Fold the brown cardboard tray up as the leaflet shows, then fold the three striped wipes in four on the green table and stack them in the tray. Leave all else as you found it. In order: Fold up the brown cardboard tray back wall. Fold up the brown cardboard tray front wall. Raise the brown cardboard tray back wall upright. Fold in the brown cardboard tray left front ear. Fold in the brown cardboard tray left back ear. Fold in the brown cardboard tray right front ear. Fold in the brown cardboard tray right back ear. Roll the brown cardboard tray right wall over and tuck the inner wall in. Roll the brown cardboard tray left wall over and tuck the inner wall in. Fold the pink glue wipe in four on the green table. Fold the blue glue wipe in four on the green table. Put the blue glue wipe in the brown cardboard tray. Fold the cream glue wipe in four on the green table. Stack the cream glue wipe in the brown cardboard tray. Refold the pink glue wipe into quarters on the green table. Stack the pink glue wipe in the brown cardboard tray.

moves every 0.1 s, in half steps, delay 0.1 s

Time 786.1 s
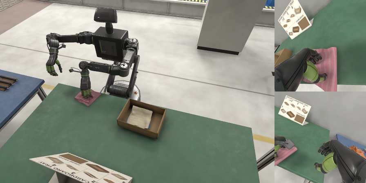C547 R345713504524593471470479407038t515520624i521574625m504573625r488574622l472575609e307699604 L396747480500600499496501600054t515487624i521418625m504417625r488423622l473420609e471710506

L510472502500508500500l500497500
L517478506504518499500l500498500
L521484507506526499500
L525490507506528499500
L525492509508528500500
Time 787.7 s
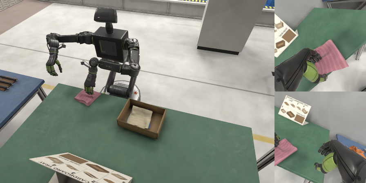C547 R345713504524593471470479407038t515520624i521574625m504573625r488574622l472575609e307699604 L407739484505599509544490589056t515489624i521418625m504417625r488418622l473415609e490709504

L505500503500502500500
L509504506e510496500
L514508509500502500500
L516510512500504500500
L516512512500504500500
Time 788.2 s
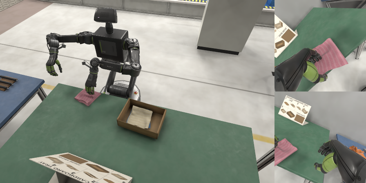C547 R345713504524593471470479407038t515520624i521574625m504573625r488574622l472575609e307699604 L409740485505599509545490588056t515489624i521418625m504417625r488418622l473415609e492709504

L514512509500504500500
L511514506
L507518504
L505516503
L503510503
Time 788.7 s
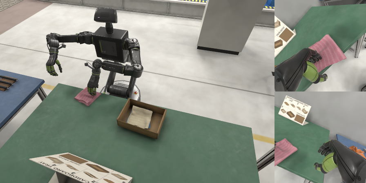C547 R345713504524593471470479407038t515520624i521574625m504573625r488574622l472575609e307699604 L411745487505599509547489587056t515489624i521418625m504417625r488418622l473415609e496712505

hold
L502500500
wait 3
L503500503
hold
L502502500
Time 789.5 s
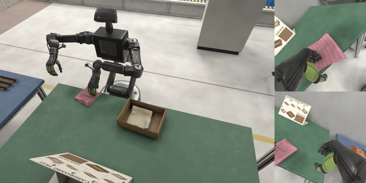C547 R345713504524593471470479407038t515520624i521574625m504573625r488574622l472575609e307699604 L412746487505599509547489587056t515489624i521418625m504417625r488418622l473415609e496713505

L502502500
L502502502
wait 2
L503502503
L503502505502498500500
L504502509502494500500m499500500
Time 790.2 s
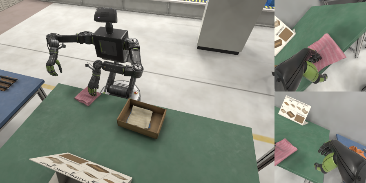C547 R345713504524593471470479407038t515520624i521574625m504573625r488574622l472575609e307699604 L412747487505600509547490588056t515489624i521418625m504417625r488418622l473415609e496713505

L503502513500492500500
L503502515500492500500
L505500515502492498500
L505500515502492498500
L503502515500492500500m500501501
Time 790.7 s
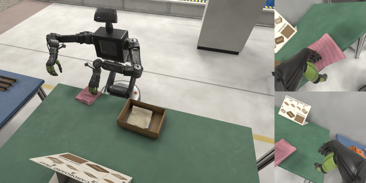C547 R345713504524593471470479407038t515520624i521574625m504573625r488574622l472575609e307699604 L412747490504599509541490591056t515489624i521417625m503417625r488418622l473415609e496713505

L503502513500492500500i500501500
L505500513502492500500m501501501
L505500515502492498500
L505502515500492498500
L503500513500492500500
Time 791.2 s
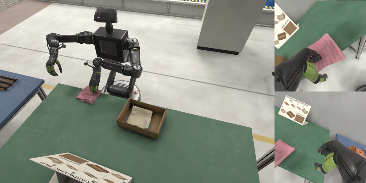C547 R345713504524593471470479407038t515520624i521574625m504573625r488574622l472575609e307699604 L412747493503599509534490594056t515489624i521418625m504418626r488418622l473415609e494713505

L504500511502494500500
L503500507502496500500
hold
Lm500500499
hold
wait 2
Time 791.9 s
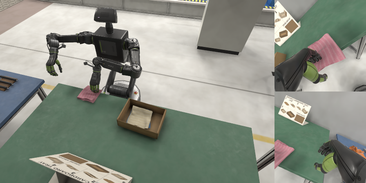C547 R345713504524593471470479407038t515520624i521574625m504573625r488574622l472575609e307699604 L412747495503599510530490595056t515489624i521418625m504418625r488418622l473415609e493713505

Li500499500m499499500
L502496500498502502500
L503490503494506501500m499499501
L503484503489508504500m500500501
L501478504484510507500
L501478506480510508500
L499482506477506511500
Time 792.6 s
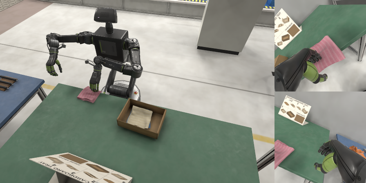C547 R345713504524593471470479407038t515520624i521574625m504573625r488574622l472575609e307699604 L412744495501600502536498593056t515489624i521417625m504417626r488418622l473415609e495712505

L494486507477500513500
L494490507477498511500
L494490507477498511500
L494490507475498513500
L494490507475498513500
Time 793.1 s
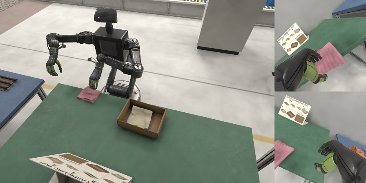C547 R345713504524593471470479407038t515520624i521574625m504573625r488574622l472575609e307699604 L410740496490597480536522591056t515489624i521417625m504417626r488418622l473415609e497713505

L492492507477498513500
L492492507477498511500e492502498
L494490507475498511500e488500499
L494490507475498513500e490508500
L496496509477498513500e487510501
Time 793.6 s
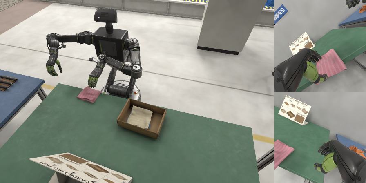C547 R345713504524593471470479407038t515520624i521574625m504573625r488574622l472575609e307699604 L408738496480588458530546583056t515489624i521417625m504417626r488418622l473415609e494714505

L501500513475498511500
L504502517474498509500
L506506520476500509500
L508508520476500509500
L510510519474500509500
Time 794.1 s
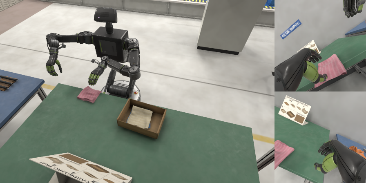C547 R345713504524593471470479407038t515520624i521574625m504573625r488574622l472575609e307699604 L407738499472574438524568570056t515489624i521417625m504417626r488418622l473415609e491718505

L508510520474500509500
L508510520476500509500e489530506
L508508518476500509500e494542511
L508514518474500509500e499550514
L507522516474500509500e501552516
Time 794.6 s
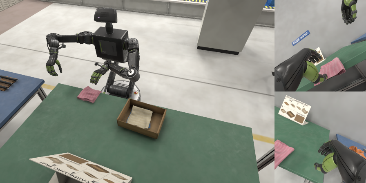C547 R345713504524593471470479407038t515520624i521574625m504573625r488574622l472575609e307699604 L409740504467554423517584551056t515489624i521417625m504417626r488418622l473415609e489726507

L506530511474500509500e504554519
L504534509476500509500e508556522
L505536507476500509500e511554525
L505534505474500509500e511552527
L502528500474500509500e511544525
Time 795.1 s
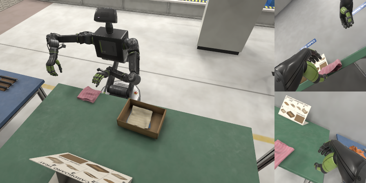C547 R345713504524593471470479407038t515520624i521574625m504573625r488574622l472575609e307699604 L410748506463531412510595530056t515489624i521417625m504417626r488418622l473415609e490741512

L498518491474500509500e510536521
L497510487476500509500e509526516
L499506487482500506500e508520512
L500502492489500504500e505512507
hold
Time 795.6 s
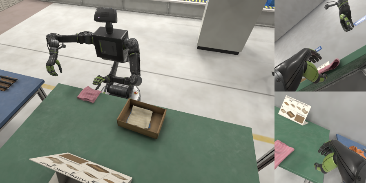C547 R345713504524593471470479407038t515520624i521574625m504573625r488574622l472575609e307699604 L409752504462508408503600507056t515489624i521417625m504417626r488418622l473415609e493750518

hold
hold
hold
L502498498500500502500
L501500494e507508508
L500500492e508512510
